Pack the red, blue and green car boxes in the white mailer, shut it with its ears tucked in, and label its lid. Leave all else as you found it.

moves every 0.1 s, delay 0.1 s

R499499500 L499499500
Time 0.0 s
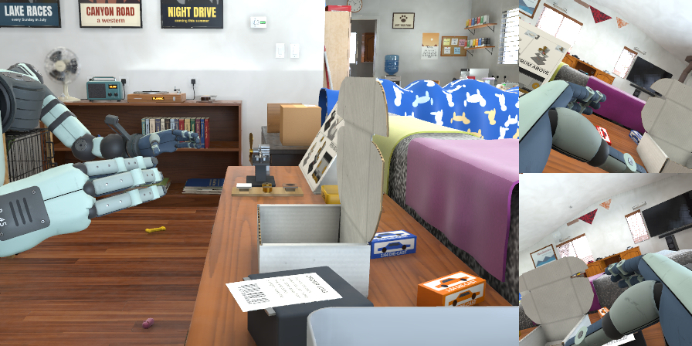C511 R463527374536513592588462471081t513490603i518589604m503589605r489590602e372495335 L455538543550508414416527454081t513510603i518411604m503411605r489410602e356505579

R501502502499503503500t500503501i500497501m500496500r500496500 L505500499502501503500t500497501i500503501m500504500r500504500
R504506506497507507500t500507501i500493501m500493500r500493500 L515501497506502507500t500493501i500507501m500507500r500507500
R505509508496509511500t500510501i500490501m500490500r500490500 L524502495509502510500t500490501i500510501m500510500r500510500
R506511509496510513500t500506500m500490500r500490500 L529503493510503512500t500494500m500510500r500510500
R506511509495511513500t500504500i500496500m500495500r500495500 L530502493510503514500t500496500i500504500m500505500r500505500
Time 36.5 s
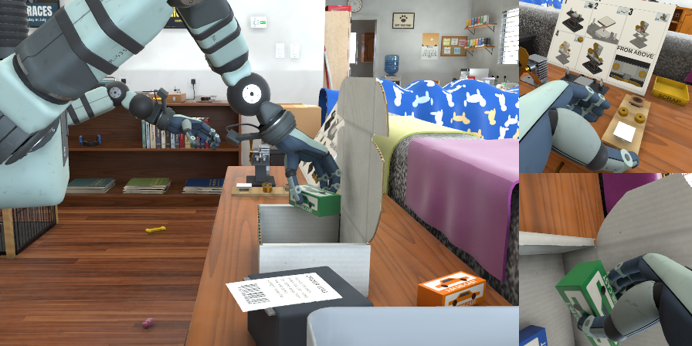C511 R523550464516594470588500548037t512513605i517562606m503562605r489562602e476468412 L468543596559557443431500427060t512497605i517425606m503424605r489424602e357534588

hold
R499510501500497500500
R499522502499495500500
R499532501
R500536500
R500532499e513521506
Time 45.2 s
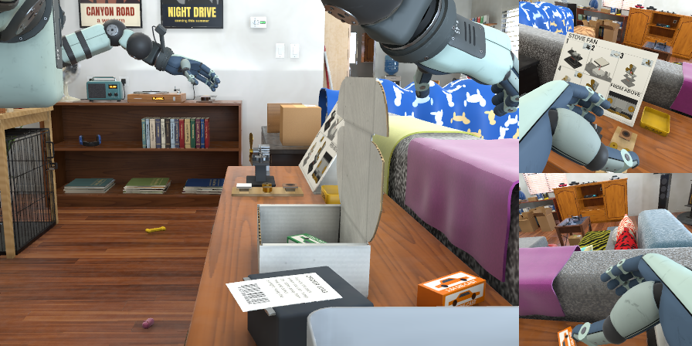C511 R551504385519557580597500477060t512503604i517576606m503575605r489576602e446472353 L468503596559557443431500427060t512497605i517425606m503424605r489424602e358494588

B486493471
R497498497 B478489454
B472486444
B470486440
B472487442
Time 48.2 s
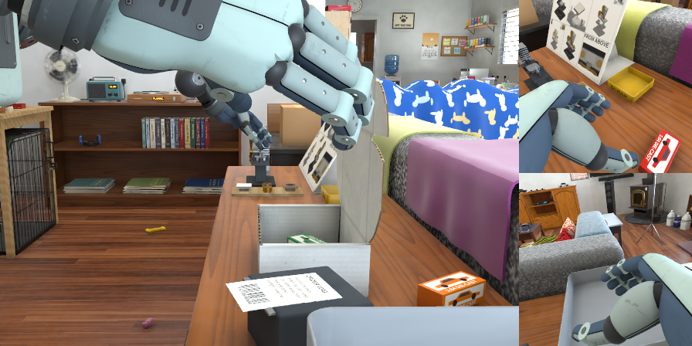C511 R504504328541557571587500451060t512503604i517576606m503575605r489576602e394472327 L506536535562573472468491406060t512497605i517425606m503424605r489424602e429455564

L519525484502482505500
L519525484502482505500
L518525484502483505500
L515521487501485504500
L511515490501489503500e515516459
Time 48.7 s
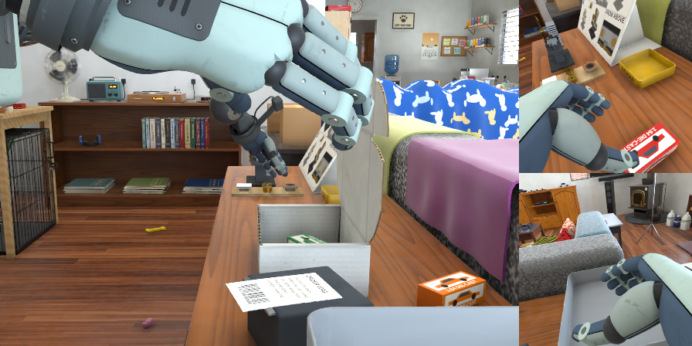C511 R504504328541557571587500451060t512503604i517576606m503575605r489576602e394472327 L516551526559580495501492400060t512497605i517425606m503424605r489424602e454465533

L506508495501494502500
hold
hold
hold
hold
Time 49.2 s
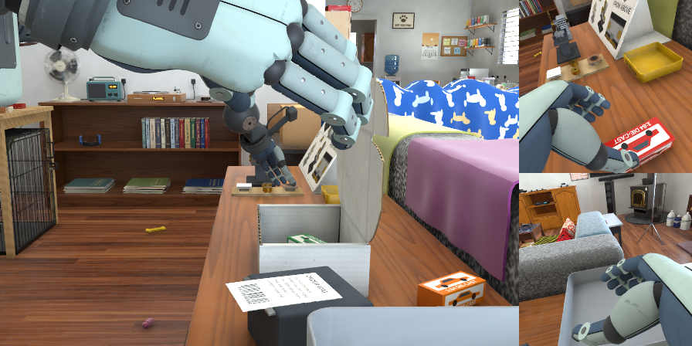C511 R503504328541557571587499451060t512503604i517576606m503575605r489576602e394472327 L518554524558582500510493401060t512497605i517425606m503424605r489424602e458469522

hold
hold
L499499501
L499499502
hold
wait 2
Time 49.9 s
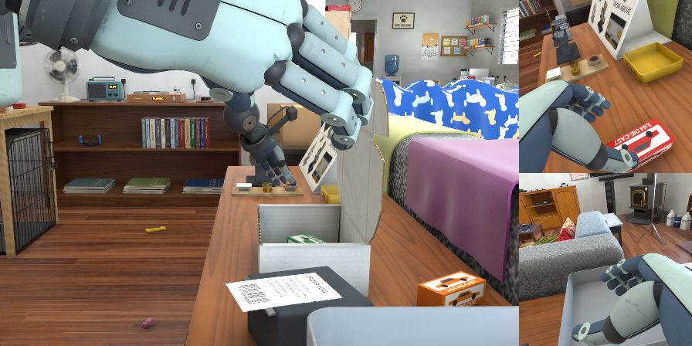C511 R503504328541557572587500451060t512503604i517576606m503575605r489576602e394472327 L518554524558582500510493401060t512497605i517425606m503424605r489424602e458469523

L503508500
L507517500
L510522501
L511523501
L510522501
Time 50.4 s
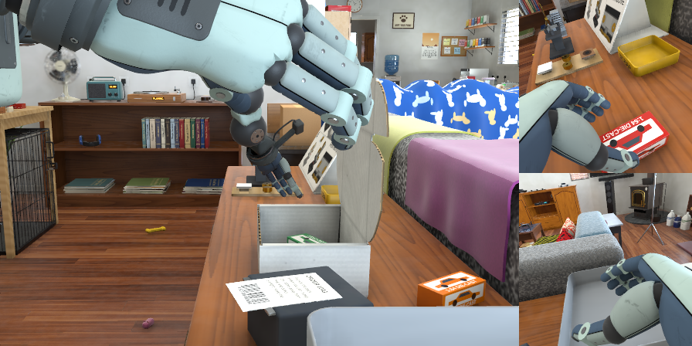C511 R504504328541557572587500451060t512503604i517576606m503575605r489576602e394472327 L522562524557582500510493401060t512497605i517425606m503424605r489424602e459475519

L509518501
L507514501
L505511500
L502506500
hold
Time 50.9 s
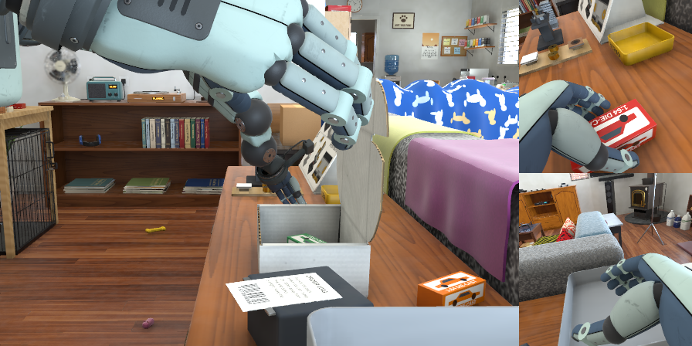C511 R504504328541557572587500451060t512503604i517576606m503575605r489576602e394472327 L527571524557582500510493401060t512497605i517425606m503424605r489424602e459485513

hold
Lt500498500m500502500r500502500
Lt500495500i500503500m500505500r500505500
Lt500491500i500507500m500508500r500508500
Lt500489500i500510500m500510500r500510500
Lt500489500i500510500m500511500r500511500
Lt500495500m500505500r500505500
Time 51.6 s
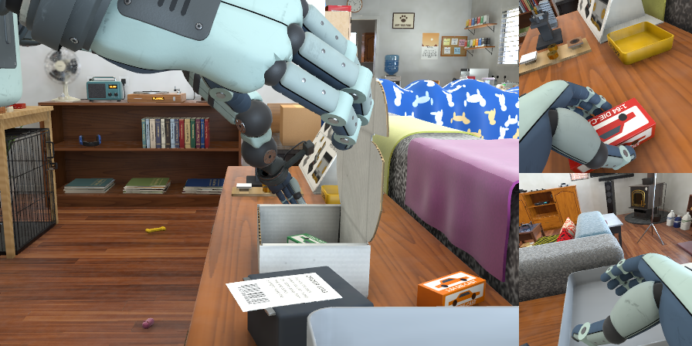C511 R504504328541557572587500451060t512503604i517576606m503575605r489576602e394472327 L527571524557582500510493401045t512489605i517431606m503432606r489431602e459485513

Lt500502500i500505500m500500499r501500500
Lt500493499i500504499m500502499r501501500
Lt501484497i500507498m500504498r500503499
Lt502477495i500510498m501507499r500503499
Lt502479496m501506499r500503499
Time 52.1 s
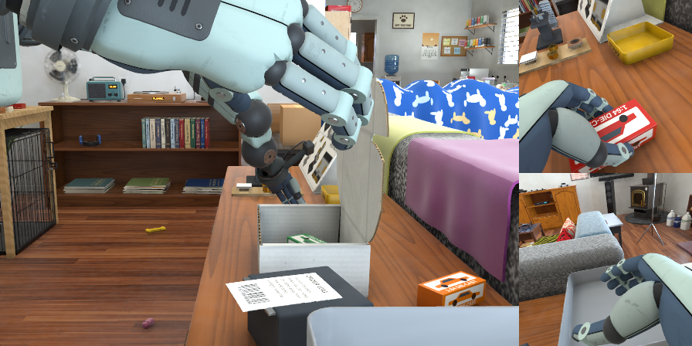C511 R504504328541557572587500451060t512503604i517576606m503575605r489576602e394472327 L527571524557582500510493401038t513487605i517437605m503436605r490436602e459485513

Li500512498m500507499
Lt500480496
hold
hold
L499489501
L499478499500501500500
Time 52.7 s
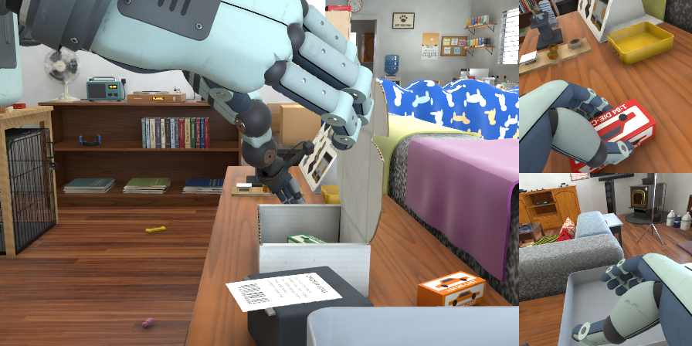C511 R504504328541557572587500451060t512503604i517576606m503575605r489576602e394472327 L527571524557582500510493401036t513486605i518437605m503436605r489436602e459485513

L497472490500506499500
L496472481501511499500
L496475474502515499500
L495478470502517499500
L495480468502517499500
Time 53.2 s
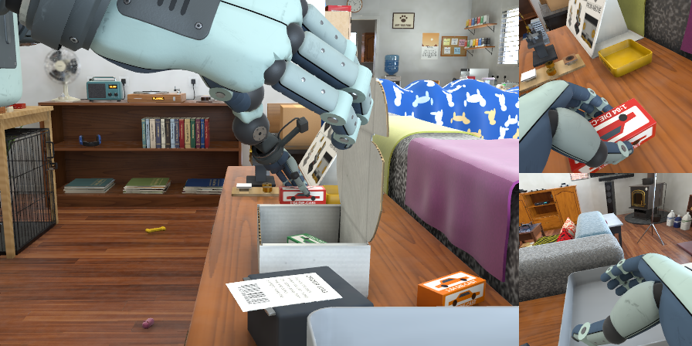C511 R503504328541557572587499451060t512503604i517576606m503575605r489576602e394472327 L526557516558581493494495400036t513486605i518437605m503436605r489436602e459472517

L496480469502517499500
L496480469502518498500
L496480469502518498500
L496482469502517499500
L497485468501517499500
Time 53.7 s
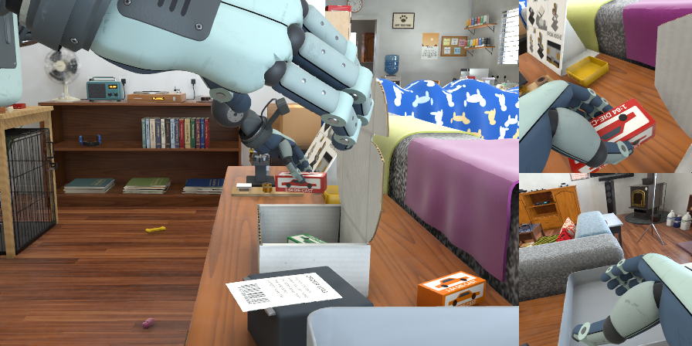C511 R503504328541557572587500451060t512503604i517576606m503575605r489576602e394472327 L523546497555580477461500408036t513486605i518437605m503436605r489436602e458460516

L500490468500518500500
L502494468500518501500
L504499468499518502500
L505504468498518503500
L507508468498517504500t499480495m501507498
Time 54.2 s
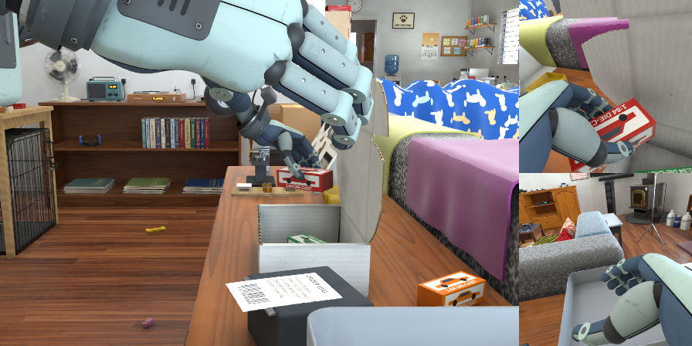C511 R503504328541557572587500451060t512503604i517576606m503575605r489576602e394472327 L523542478544581461433501426036t513486605i518437605m503437605r489436602e457454514

L507510469497517504500
L506508474497514503500
L504506481498510502500
L502503491499506501500
hold
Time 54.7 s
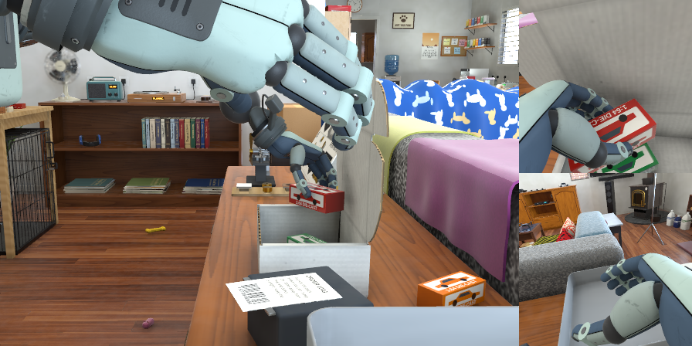C511 R504504328541557572587500451060t512503604i517576606m503575605r489576602e394472327 L526547462526582448415494447036t512486604i518437605m503437605r489436602e458458511

L499499501
hold
L499500500
L498506497500501500500
L497512494500502500500
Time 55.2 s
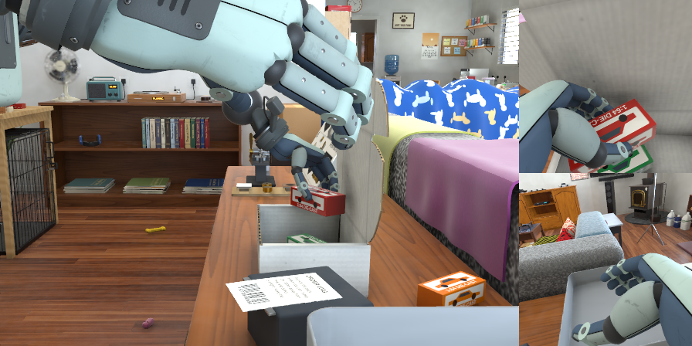C511 R503504328541557572587500451060t512503604i517576606m503575605r489576602e394472327 L527548461525582448414493449036t512486604i518437605m503437605r489436602e458459511

L497519495
L498524498
L499521501
L499515502
L499510501t501479496
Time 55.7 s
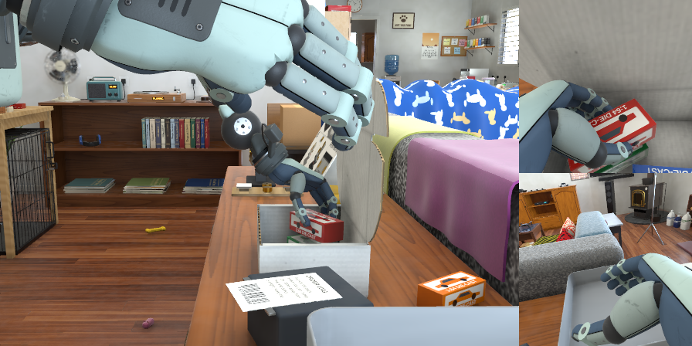C511 R504504328541557572587500451060t512503604i517576606m503575605r489576602e394472327 L526559459524582447413493450036t512486604i518437605m503437605r489436602e459467508

L499508500t501484497i500508498m500505498r500502500
L499504500t500495500i500503500m500502500r500501500
Lt500501500i500499500m500499500r500499500
hold
Li500499500m500499500r500499500
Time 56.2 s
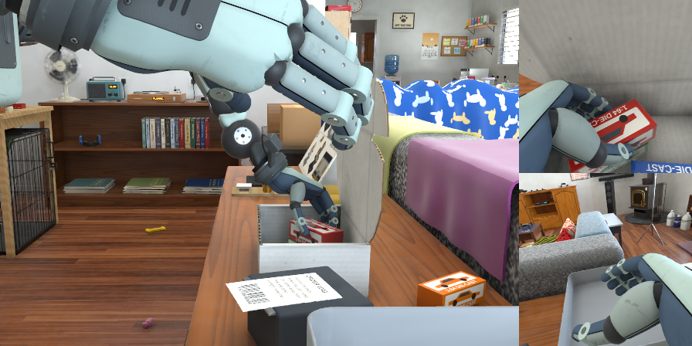C511 R503504328541557572587500451060t512503604i517576606m503575605r489576602e394472327 L526562459524582447413493450040t512489605i518436605m503435605r489435602e460470507

Lt500500499i500499500m500499500r500499500
Lt500502500i500497500m500497500r500497500
Lt500504500i500495500m500495500r500495500
Lm500496500
Lt500501500
hold
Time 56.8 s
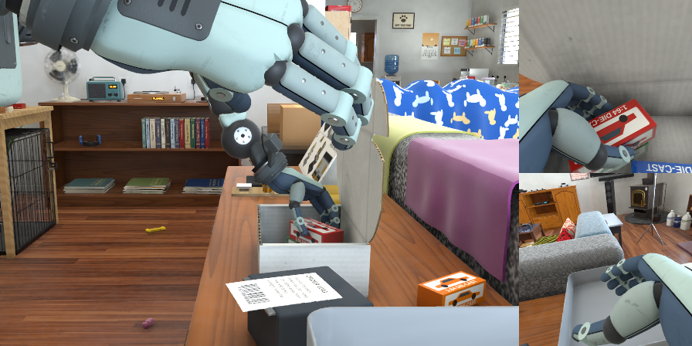C511 R504504328541557572587500451060t512503604i517576606m503575605r489576602e394472327 L526562459524582447414493450048t512492604i518431606m503431605r489430602e460470507

hold
R502501510t500502500m500498500r500498500 L499489501
R507504520500499500500t500506500i500497500m500495500r500495500 L499478502t501497500i500501500m500502500r500502500
R512507529500498500500t500509500i500494500m500491500r500491500 L499469507499500500500t501494500i500505500m500505500r500505500
R517510537501497499500t500511500i500491500m500490500r500489500 L499465515498501500500t500491500i500508500m500508500r500508500
R519512541501497499500t500511500i500490500m500489500r500489500 L499469529497502499500t500495500i500505500m500505500r500505500e493478533
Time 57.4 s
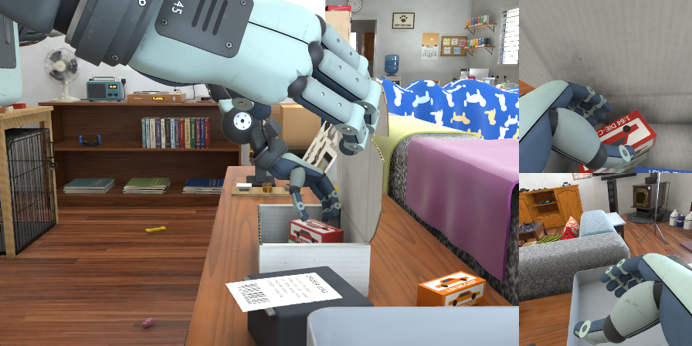C511 R507506335540557572588500452052t512508604i517573606m503571605r489571602e396470327 L526554460524581447413493450044t513489604i518432606m503432605r489432602e459463509

R519512542501497499500t500509500i500490500m500495500r500495500 L499477541496503498500t500496500i500505500m500505500r500505500
R519512544501497500500t500503500i500495500m500495500r500496500 L500480547495504497500t500497500i500505500m500504500r500504500
R519512543500498500500t500503500i500495500 L500480548494504497500t500497500i500504500
R518512542500498499500t500503499i500496499r500498500 L499480546494504498500t500499500m500501500
R518512542501497499500t500501500i500498500 L499480546494504498500t501492499i500505499m500502500
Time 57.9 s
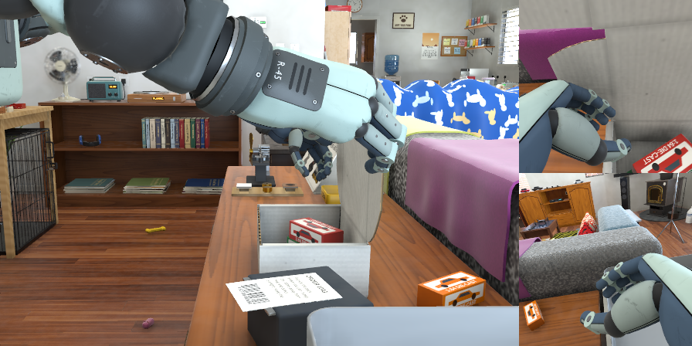C511 R519513358536555575590500457030t512518605i517561606m503560605r489560602e411464332 L527540481524576440411493456029t513482604i518441606m503440605r489440602e452453532

R519512542501497500500i500499500 L502480546494504497500t500498500i500500499m500501500
R520512542501497500500 L506482544493504495500t500496500i500502500m500502500
R520512542501498499500 L514486535490503493500t499502500i500498500m500499500
R519513541501498499500 L521490525489503491500m500499500
R518512539500497500500 L521493517490502491500t500502500i500498500m500499500
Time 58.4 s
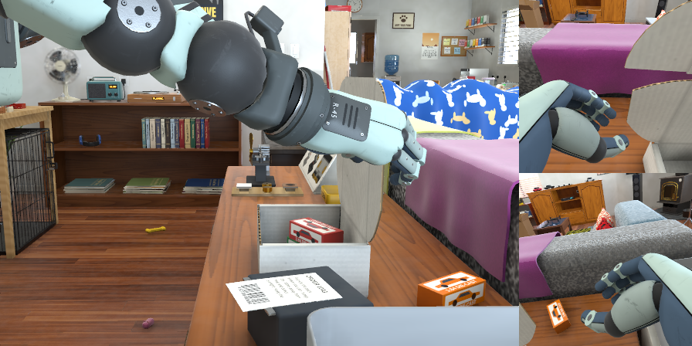C511 R530521381532554578593500462027t512519605i517558606m503559605r489559602e429464341 L531530504525565428407494463023t513478604i518443605m503442605r489441602e443455550

R516511535500498500500e526513522 L516495510492501492500
R512508527501499499500t500501500 L508497505495500495500
R507505518 L501498501
R503501508500499500500
R499500502
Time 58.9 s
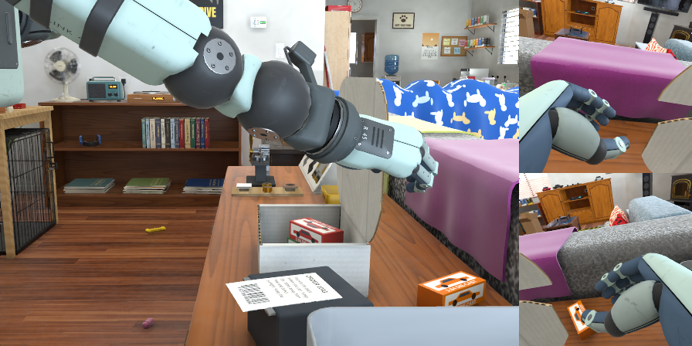C511 R539527399529553580594500466026t512520605i517558606m503559605r489559602e440469351 L539527509529553420406500466026t513480604i518441605m503441605r489441602e444464552

hold
hold
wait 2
R499498499
hold
R498499499
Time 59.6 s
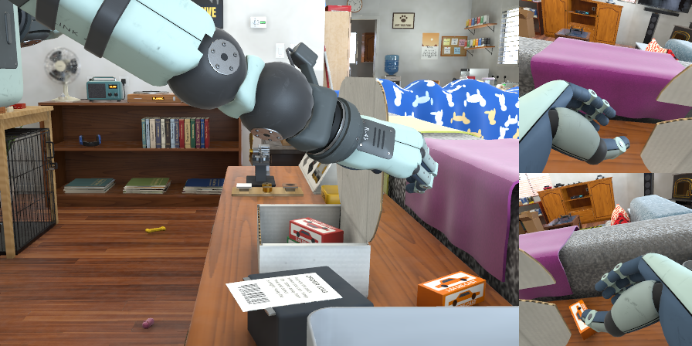C511 R539527399528553580594500466026t512520605i517558606m503559605r489559602e441469352 L539527509529553420406500465026t513480604i518441605m503441605r489441602e444464552

hold
hold
hold
R499503510501499499500 L501500490499502500500
R499506519502497499500 L503501480498504499500
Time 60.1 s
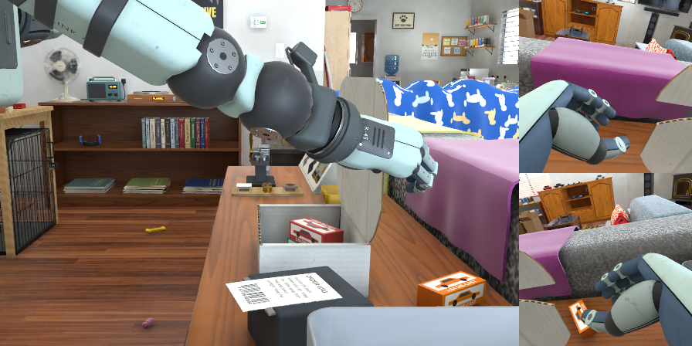C511 R538527399528553580594500466026t512520605i517558606m503559605r489559602e441469351 L539527509529553420406500466026t513480604i518441605m503441605r489441602e444464552

R500507523502496499500 L503501478498504499500
R500505523502497499500 L502501478499503500500
R498502523 L501499478
R497500521 L499499479
R498499519 L498499482
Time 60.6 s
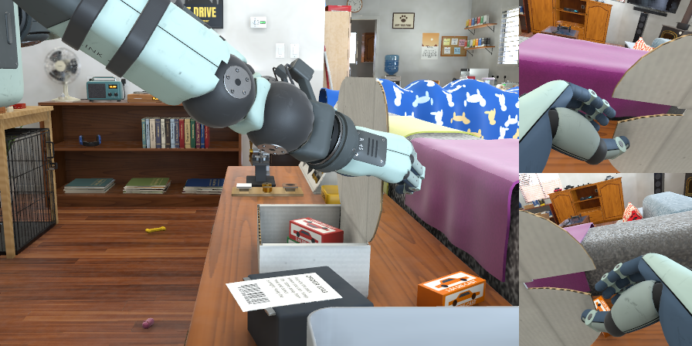C511 R539530412525550583596500471026t512520605i517558606m503559605r489559602e445472356 L540528496525551417404500471026t513480604i518441605m503441605r489441602e448465546

R499499516 L499499485
R499500510 L500499491
hold
hold
Rt500502500i500497500m500498500r500498500 L498499500t500499500i500501500m500502500r500501500
Rt500505500i500494500m500495500r500495500 Lt500496500i500504500m500505500r500505500
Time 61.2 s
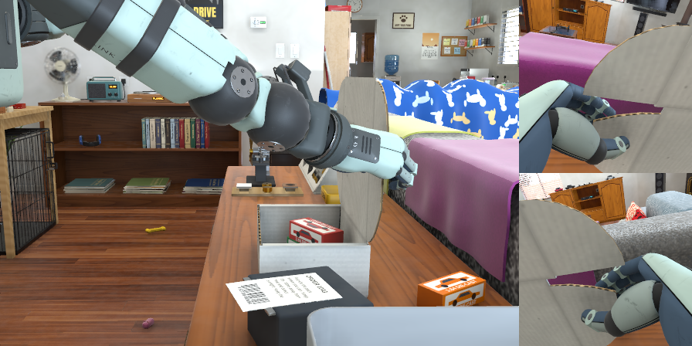C511 R539530417525550583596500471026t512520605i517558606m503559605r489559602e447471359 L540528491525551417404500471026t513480604i518441605m503441605r489441602e449465543

Rt500505500i500494500m500495500
Rt500505500i500494500m500495500r500495500 Lt500496500i500504500m500505500r500505500
Rt500504500i500494500m500495500r500495500 Lt500497500i500504500m500505500r500505500
Rt500504500i500494500m500494500r500495500 Lt500497500i500504500m500505500r500505500
Rt500504500i500493500m500494500r500495500 Lt500497500i500504500m500505500r500505500
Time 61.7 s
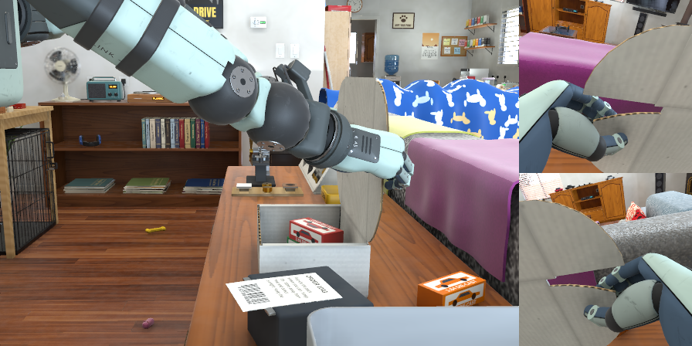C511 R539530417525550583596500471013t513526605i517550606m503552606r489553602e447471359 L540528491525551417404500471015t513475604i518446605m503448605r489447602e449465544

Rt500505500i500493500m500494500r500495500 Lt500497500i500504500m500505500r500505500
Rt500505500m500494500r500495500 Lt500496500i500505500m500505500r500505500
Rm500495500r500499500 Li500505500m500505500r500505500
Rt501506498i500496499m500499499r500499500 Lt500501500i500505500m500504500r500503500
Rt501511496i500495498m501499498r500498499 Li500505500m500503500r500500499
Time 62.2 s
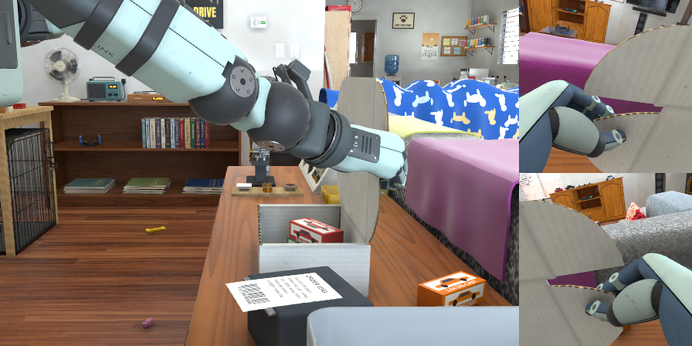C511 R539530417525550583596500471001t513530605i517542606m503544606r489547603e447471359 L540528491525551417404500471005t513472604i518453605m503455605r489454603e449465544

Rt502515494i499493497m501498497r501497499 Lt500496499i500501499m500501499r500502499
Rt501513495 Lt501490497i500503498m500502498
Rt501513495i499492497m500496498 Lt501486496i499504497m500503498
Lr501503499
Rm500496499 Lm501504498
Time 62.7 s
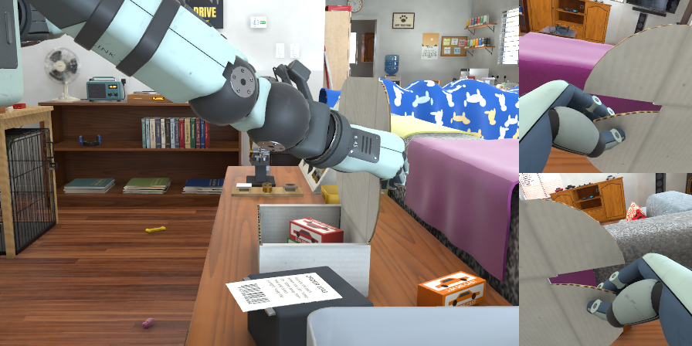C511 R539530417525550583596500471000t513532604i517543605m504545605r490546602e447471359 L540528491525551417404500471000t513470604i518458604m503457605r489454602e449465544

Lm501505498
hold
hold
R493499501500506499500 L493499499499494499500
R486499503501512499500 L487499497498488499500
R481499505502515500500 L483499495498485499500
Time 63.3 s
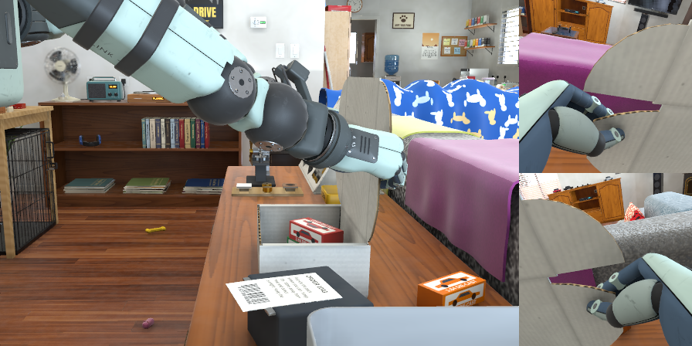C511 R538530417529550582595499467000t513532604i517542606m504544605r490546602e446471358 L539528491528550418405500467000t513469604i517458604m504457605r490455602e449464544

R481499508502516500500 L483500493499484499500
R483500511502516500500 L484500489499483500500
R484501515501516499500t503513496 L484501485498483500500
R484502518501516499500 L484502482498484500500
R483503519502515500500 L485503482499484500500
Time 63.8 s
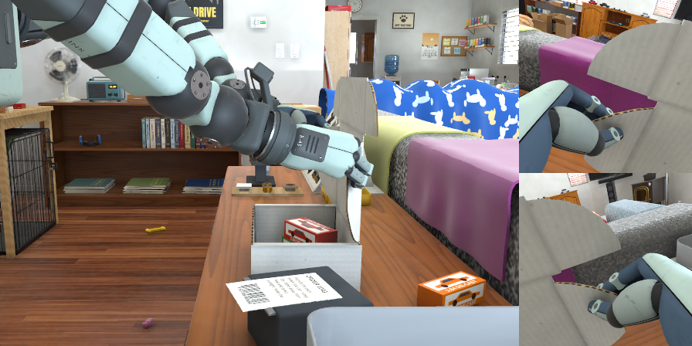C511 R530530420553548570580499440000t512533604i517543606m504544605r490546602e445470357 L532528488553548430420501440000t512468603i517457604m504456606r490455602e448461545

R483505519501513500500 L485505482500486500500t501492497i500506498e509515489
R484507518500511500500 L484507482500489500500e508521491
R484510516501509500500 L484510484499491500500e507523490
R483513515502506499500 L483513485498494499500
R483516513503502498500 L482515487497498498500
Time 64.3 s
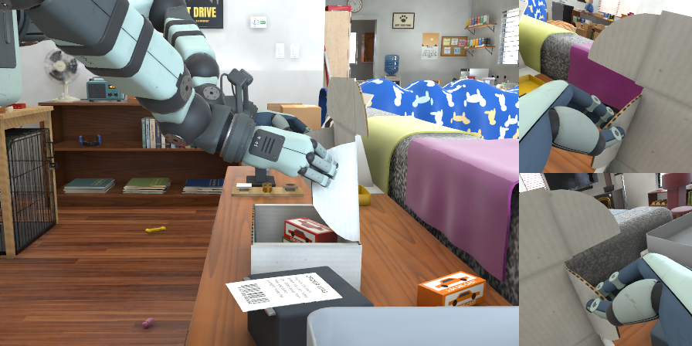C511 R522532426570546555562499422000t514532604i518545606m504544605r490544602e449476362 L524530482570545445438501421001t514469604i517455605m504456606r490457601e451468540

R483518511503499498500 L483518490497501498500
R484520509504497498500t500511496i499486495 L484520491496502498500t499492498i500509497
R486522508504497498500 L485520492496502498500
R488522508504497498500 L487521493496502498500
R489523507504497498500 L488522494496503497500m500511494
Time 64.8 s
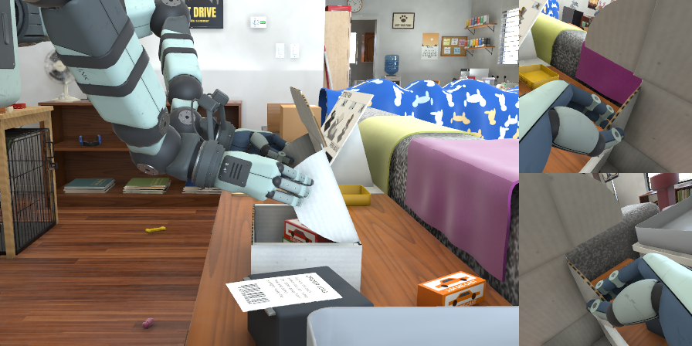C511 R513539428576537554558499419004t513532604i519548607m503548607r490544602e454473372 L515537480576537447442502419005t513470604i519451606m504452608r490457601e454470535

R489525505504496498500 L489524495496503497500m500509495
R491523504504496497500 L492522495496502497500
R492522504503497497500 L493520495496502497500
R493519504503497498500t501512497i497487496m500494497 L494518496497503498500t502491498i498508497m500508497
R496512504t501504499i499496499m500498499 L497511496498503499500t501497499i499503499m500503499
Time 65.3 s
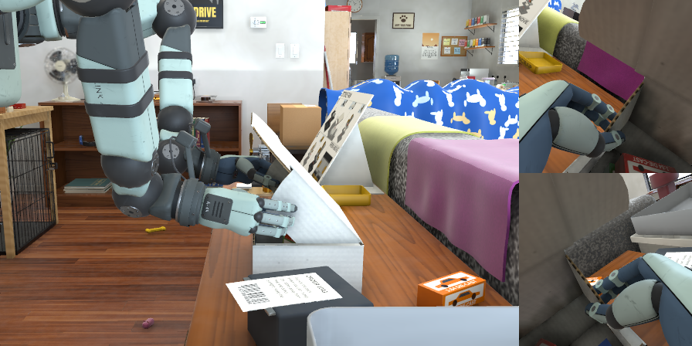C511 R508549428578527556559498419008t512529605i520549607m503549607r490544602e459475390 L510547480579527444442501419008t511472605i519451606m503451607r490457601e458473520

R498506503501497501500t501500500i500501500m500500499 Lt501499500i500499500m501500500
Rt501500500m501500500r500501500 Lt501500500m500499500r500499500
Rt501500500m500501500r500502500 Li501500500
Ri500502500m500501500 Lt500500499i500500499m500499500r500498500
Rt500499499i500504500m500504500r500504500 Lt500502499i500498499m500497499r500497500
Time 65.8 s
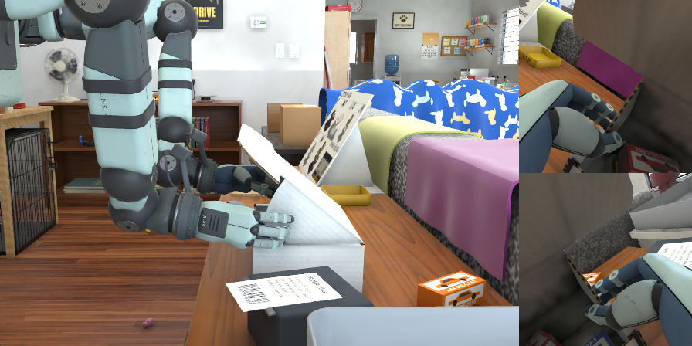C511 R507552428578525557560499420013t513526605i520551608m504550607r490545602e459477394 L509550479578525443441501420012t512474605i519448607m503449607r490456602e459474516

Rt500495499i499503497m500506499r500508500 Lt500505500i499494499m500493499r500492500
Rt500494499i499509497r500508500 Li499495499m500494498r500492500
Rt500496500i498508495m500502499 Lt501502500m500498499r500493500
Rt499500500i498507497 Lt501499500i499500500m500501499
Rt500503500i499499500 Li499502500
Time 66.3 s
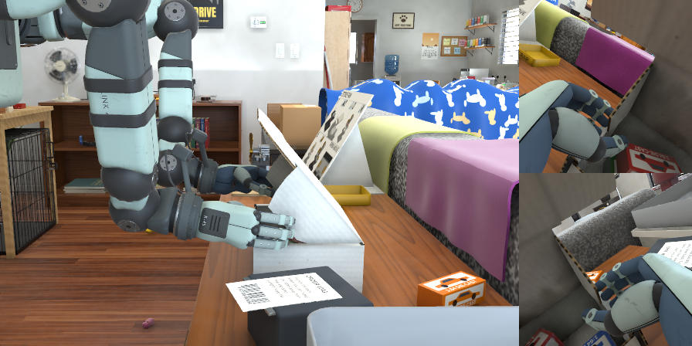C511 R507552429577526558560499420024t513520604i519558605m504556606r490554602e459476394 L509550479577525442440500420023t512478605i518442605m503443606r490447602e459474516

Ri500495502 Lt500498500i499503500
Li499504500m500501500
Rt500501500
Ri500497500 Li500504499
hold
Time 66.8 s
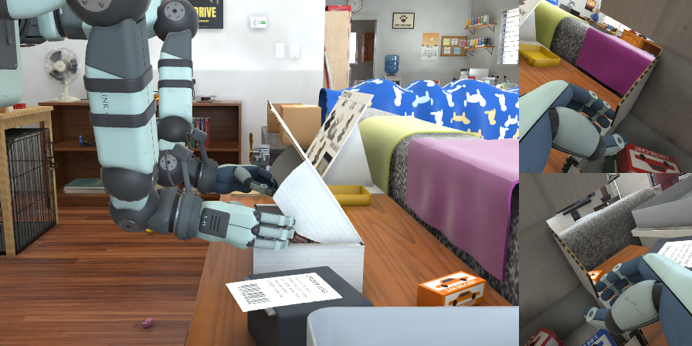C511 R507552429577526558561499420020t513523604i518556606m504555606r490554602e459476394 L509550479577525442440500420019t513476604i517444606m503445605r490445602e459474516

Li500503499
Ri499497499 Li500503499
hold
hold
hold
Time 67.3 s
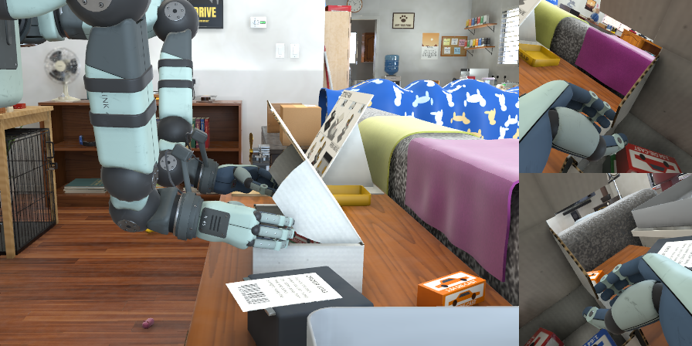C511 R507552429577526559561499420019t513523605i517555605m504555606r490554602e459476394 L509550479577525442440500420018t513476604i517445605m503445605r490445602e459474516

R488500499t500499500i500500499m500501500r499503501 L488499501t500502500i501501500m500498500r500497501
R478498496500500501500t500495500i500504500m500505500r499506501 L478498504t500506500i501496500m500495500r500494501
R478488487501499505500t500492500i500509500m500508500r500509500 L476491511498498501500t500509500i501491500m500491500r500491500
R484478477502498510500t500489500i500512501m500510500r500510500 L480482520496496503500t500511500i500488500m500489500r500490500
R493470469502497514500t500489500i500512500m500511499r500511500 L486474530494495505500t500511500i499487500m500489500r500489500
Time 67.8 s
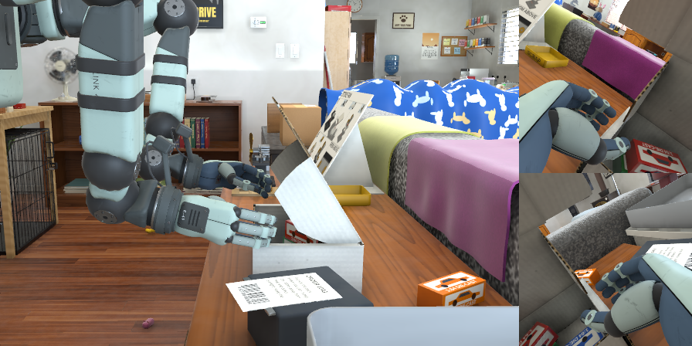C511 R500549425575530560561504421031t513518605i517560605m504561606r489562602e459471396 L501547482578526443441497419031t512482605i518440605m503439605r490438602e459472516

R499465465502496517500t500490500i500510500m500509499r500509500 L491468536493494506500t500509500i499490500m500491500r500491500
R501464466502496517500 L493466537493493507500t500506500
R502465468502496517500m500503500e454455433 L495466536493494508500
R504470474502496516500e460459465 L499471528493498510500e459477564
R508475481502497515500 L504477520494501511500e452496569
